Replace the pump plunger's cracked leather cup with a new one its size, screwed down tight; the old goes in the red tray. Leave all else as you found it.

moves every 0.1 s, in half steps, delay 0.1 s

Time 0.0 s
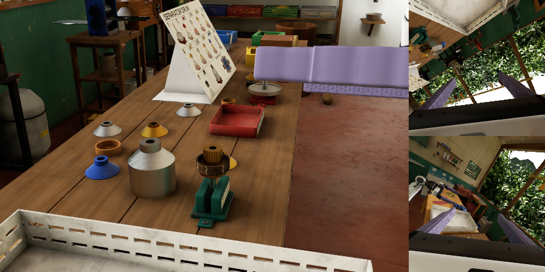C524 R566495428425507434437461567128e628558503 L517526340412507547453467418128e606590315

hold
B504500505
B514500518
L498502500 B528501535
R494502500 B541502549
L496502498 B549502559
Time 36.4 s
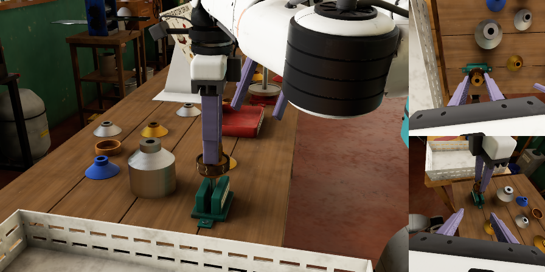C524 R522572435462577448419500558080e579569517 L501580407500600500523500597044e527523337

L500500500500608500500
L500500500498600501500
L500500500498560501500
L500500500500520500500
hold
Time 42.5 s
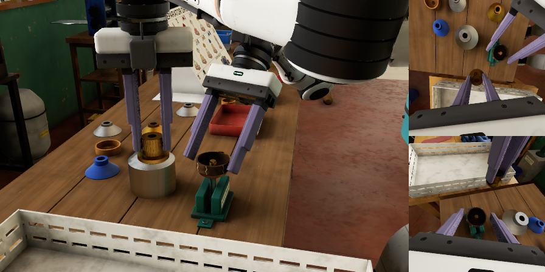C524 R500584405462576448419500559080e562571493 L478569391500600500600500503032e527515336

R500500500500500500470
hold
hold
hold
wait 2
R500496500
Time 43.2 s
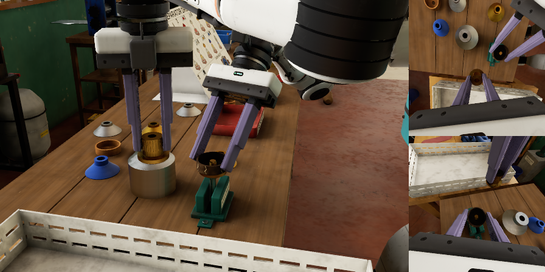C524 R500584405462576448419500559054e563572493 L478569391500600500600500503032e527515336

R500484500e494500494
R501472504
R502466514500504500500
R506464532502510499500
R511478562502518499500
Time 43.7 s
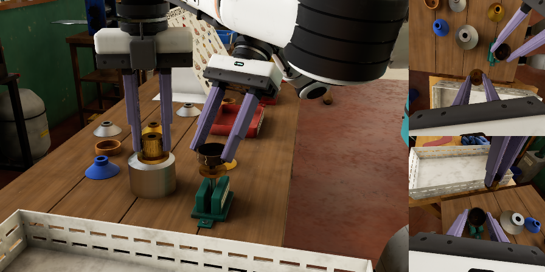C524 R500579407461576448420500560053e561570492 L478569391500600500600500503032e527515336

R515494590502524499500
R517504604501528498500
R518504605501530498500e551510558
R518506605501530498500e557510556
R516510606502530499500
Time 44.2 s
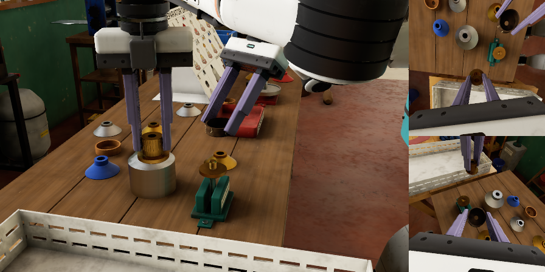C524 R504576430451577459436500577053e570571506 L478569391500600500600500503032e527515336

R516512606502530499500
R515514604500530500500
R515518604499530498500
R515518604501530498500
R515520604502530499500e575490540
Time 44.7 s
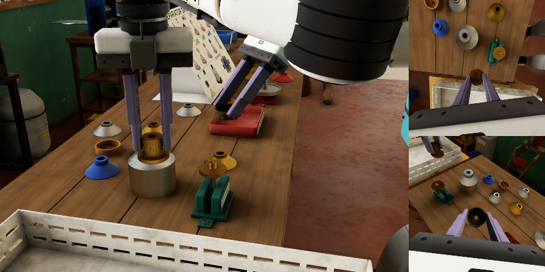C524 R508580460442577475460500592053e589570522 L478569391500600500600500503032e527515336

R513522605502530501500e578490535
R513524603501530502500e579484532
R515524602501528502500e579482526
R513524598501528502500
R512522588501526502500
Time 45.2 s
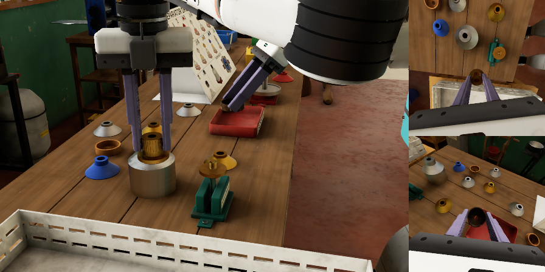C524 R512586488437577492487500599053e611566532 L478569391500600500600500503032e527515336

R510516566500520500500
R505510543502512499500
R502506520502506501500
R502502506
hold
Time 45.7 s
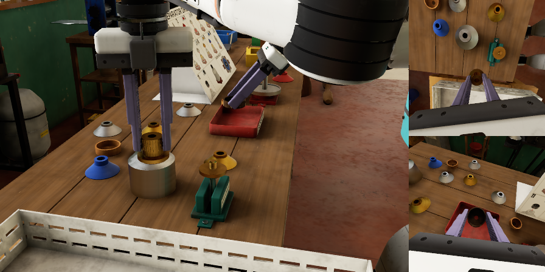C524 R514590504436576502503500600053e621564533 L478569391500600500600500503032e527515336

R500500500
R500502500
R499514498
R501528498
R501540498
R501548496499502498500
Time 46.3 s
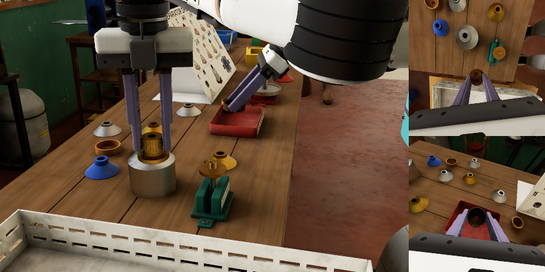C524 R514593504436576502503500600053e622566532 L478569391500600500600500503032e527515336

R499542496
R499528498500500500514
R502514499
hold
hold
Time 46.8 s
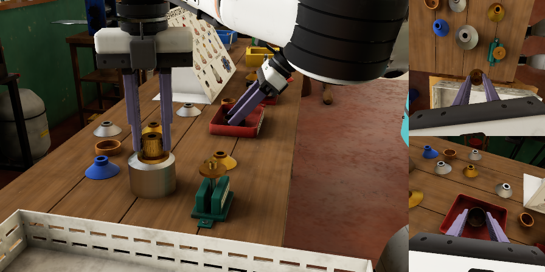C524 R514602503436577503504500600053e625569529 L478569391500600500600500503032e527515336

hold
hold
hold
hold
R502480501
R502458499
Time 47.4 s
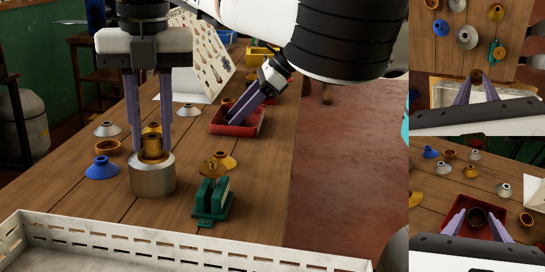C524 R514602503436577503504500600067e625569530 L478569391500600500600500503032e527515336

R489440493498498501500
R471432488499496502504
R437454479499492504500
R407484470500488506506
R393498466499488509500
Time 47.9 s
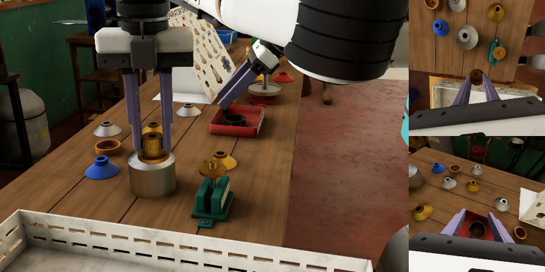C524 R504588500434575499499500600067e613566532 L478569391500600500600500503032e527515336

R391500464499488509504
R392500462499488509500
R393500459499488509500
R394504455499488511500
R397506450499488511503
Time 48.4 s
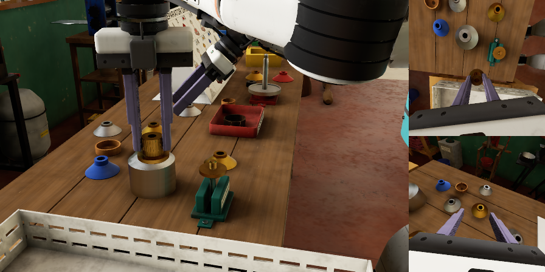C524 R475588490430570491488501599077e588571522 L478569391500600500600500503032e527515336

R403508442499488511500
R407508436499486511500
R416512432499488511500
R429514432499490509500
R449514444498492507500
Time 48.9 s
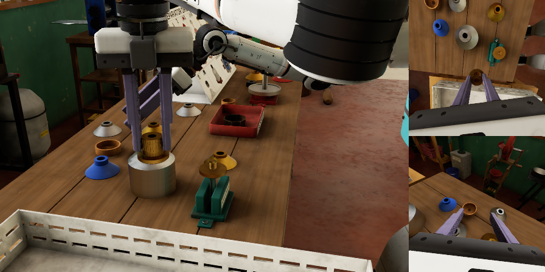C524 R449590473426564481476500597080e570570507 L478569391500600500600500503032e527515336

R469510461499494504500
R485506479
hold
hold
hold
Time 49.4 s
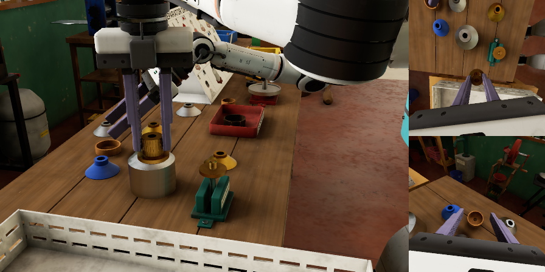C524 R443591466425562478472500596080e564569500 L478569391500600500600500503032e527515336

hold
hold
R502502501
hold
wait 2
R493510498501500502500
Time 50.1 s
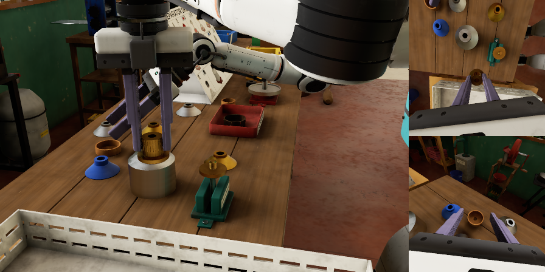C524 R444592466425562478473500596080e564569500 L478569391500600500600500503032e527515336

R486524494
R483536493
R484540495499500502500
R489536499
R498528499
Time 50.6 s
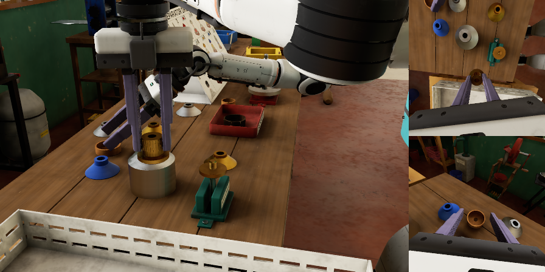C524 R440599465424561478472500596080e563570497 L478569391500600500600500503032e527515336

R500514500
hold
hold
R500500500500500500471
hold
hold
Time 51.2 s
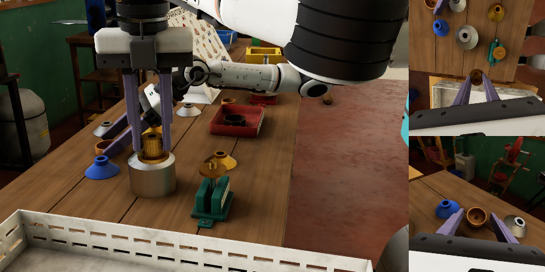C524 R440603464424561478472500596080e564571497 L478569391500600500600500503032e527515336

hold
hold
hold
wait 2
R501498502500500500496
R501496502
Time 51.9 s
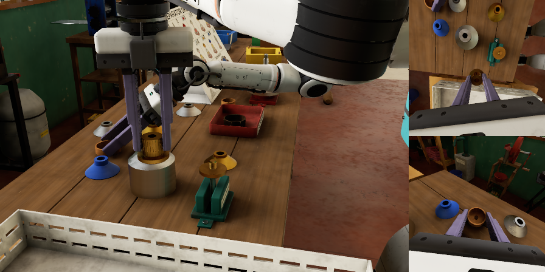C524 R440603464424561478472500596054e564571497 L478569391500600500600500503032e527515336

R500482500e499500496
R502464499
R503440497
R510420497500498500500
R533418490500492500500
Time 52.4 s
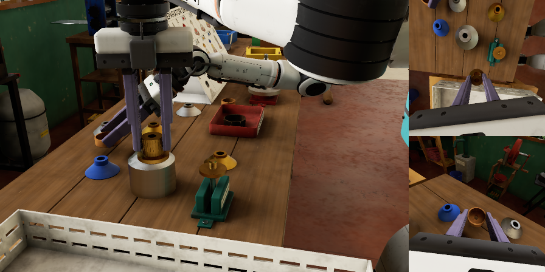C524 R440595464424561478473500596053e563570497 L478569391500600500600500503032e527515336

R559430480499486498500
R581452471501482498500
R594472465501480498500
R597484462499478498500
R598484459498476499500
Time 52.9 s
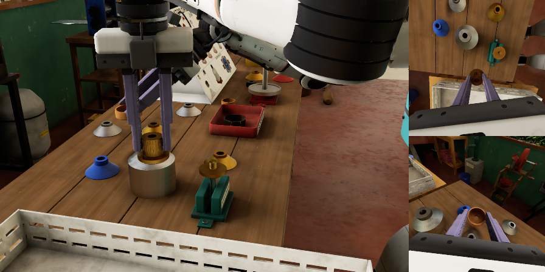C524 R457578458427561470461499592053e568569506 L478569391500600500600500503032e527515336

R594486450500476500500e536514522
R588488440500474500500e526512511
R580490427499474498500
R571492418499474498500
R562496408499476498500
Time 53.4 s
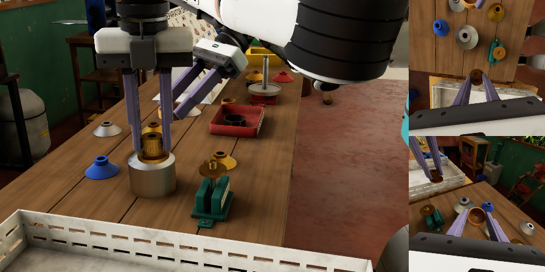C524 R482574444436561454441499581053e577572512 L478569391500600500600500503032e527515336

R550496405500476500500
R543498401500476500500
R538500400498478501500
R535504408498480501500
R532510421498482501500
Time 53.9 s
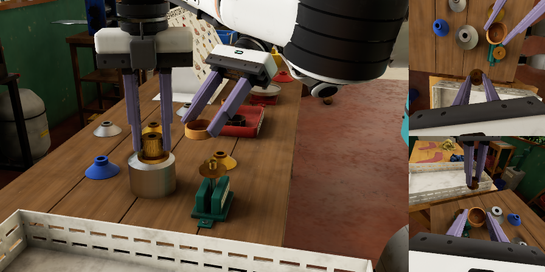C524 R495573417448561441425499566053e572574504 L478569391500600500600500503032e527515336

R520520450498488501500
R508526479
R503518495499498498500
hold
hold
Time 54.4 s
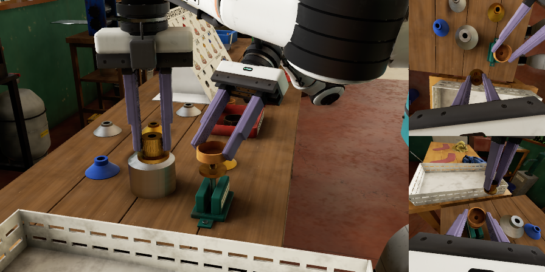C524 R500578405453561436419500559053e571577499 L478569391500600500600500503032e527515336

hold
hold
R500506500
R500514500
R501518502
R501516502
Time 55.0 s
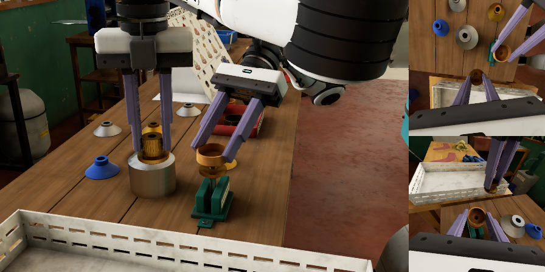C524 R500579405454561436419500559053e572577499 L478569391500600500600500503032e527515336

R500516500
R500514500501500502519
R500508500
R500502500500500500500
hold
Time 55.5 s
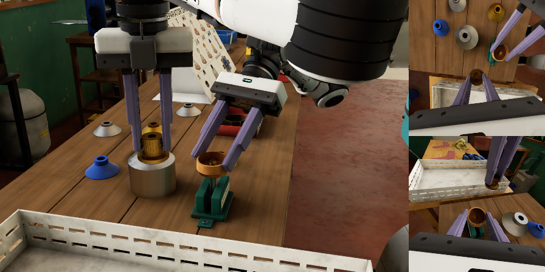C524 R500583406453561436419499559053e574579499 L478569391500600500600500503032e527515336

hold
hold
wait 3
R509490510e506502505
R518478524e511500515 L502498501
R530470543 L518498511500502500500
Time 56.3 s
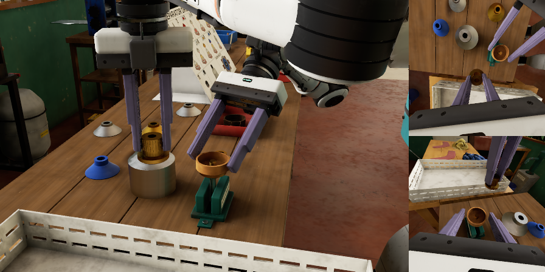C524 R501582406453561436419500559072e574579499 L478569391500600500600500503032e527515336

R543466558 L534500523
R551468570 L558500539
R554472575 L577500552499502498500
R554474573 L582506556499504498500
R550478566 L575514552
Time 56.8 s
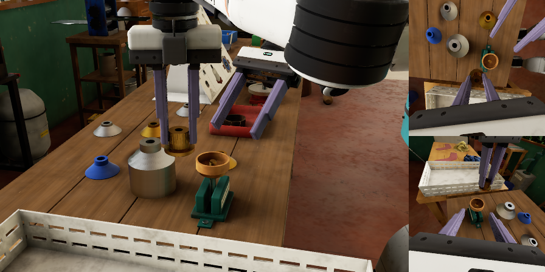C524 R512574423453561436419500559072e584575514 L490569399500600500600500502032e527516336

R536484550 L547526532
R523490533 L521532513
R511494515 L505522503
L500506500
hold
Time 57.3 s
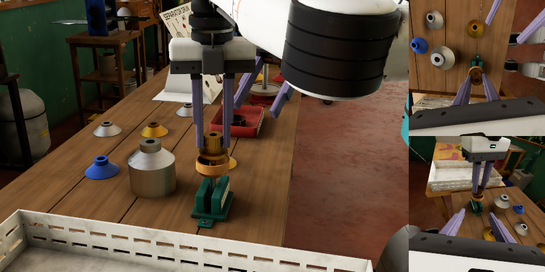C524 R521570435453561436419500559072e594570525 L501576407500600500600500501032e527519338

hold
L499506498
L499516498
L499520498
L500516500500508500500
L500510500500546500500
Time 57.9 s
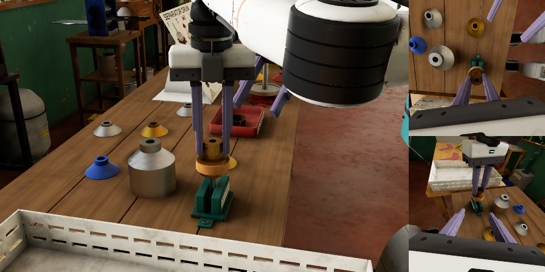C524 R521570435453561436419500559072e594570525 L501578407500600500600500501032e527521337

L500502500502586499500
L500502500502604499500
L500502500502608499500
L500502500500608500500
L500502500500608500500
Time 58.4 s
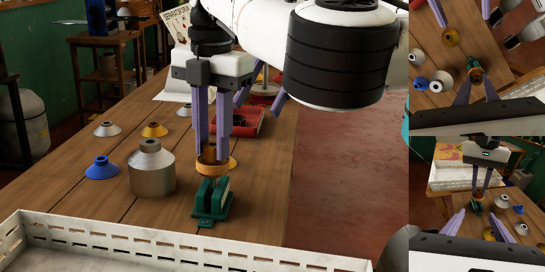C524 R521570435453561436419500559072e594570525 L501580407500600500573500432032e527521337

L502502499502608499500
L502502499502608499500
L501500498502608499500
L501500498499606498500
L501500498499606498500
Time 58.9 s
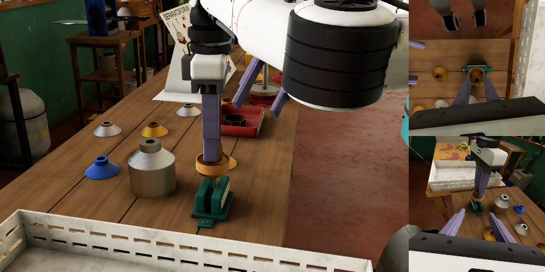C524 R521570435453561436419500559072e594570525 L501580407500600500479500402032e527521337

L501500498501608498500
L501500498501608498500
L501500496501608498500
L501500496499608498500
L501500496499606498500
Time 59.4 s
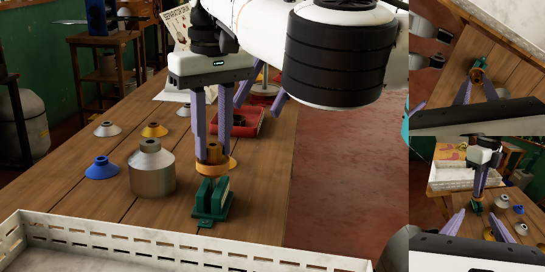C524 R521570435453561436419500559072e594570525 L501580407500600500405500467032e527521337

L501500496499606498500
L499500496499608498500
L499500496499608498500
L499500496499606498500
L499500496499606498500
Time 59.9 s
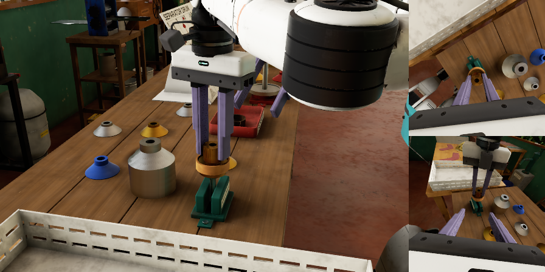C524 R521570435453561436419500559072e594570525 L501580407500600500423500564032e527521337

L499500496499608498500
L497500497500608500500
L497500497500608500500
L497500497500608500500
L498498499500606500500
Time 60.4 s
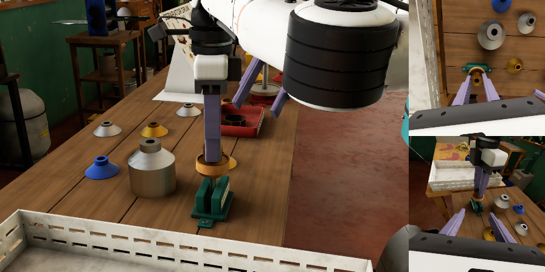C524 R521570435453561436419500559072e594570525 L501580407501600500515500599032e527521337

L498498499500606500500
L498498499501600502500
L498498499501562502500
L498498499500522500500
hold
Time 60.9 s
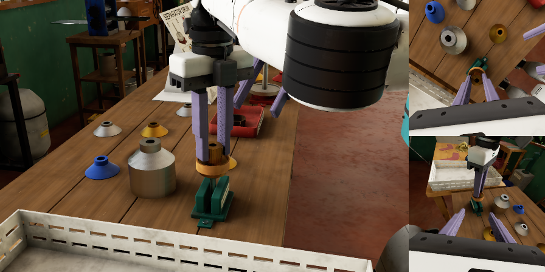C524 R521570435453561436419500559072e594570525 L501580407500600500586500552032e527521337

hold
L498500499500498500512
hold
hold
L500500500
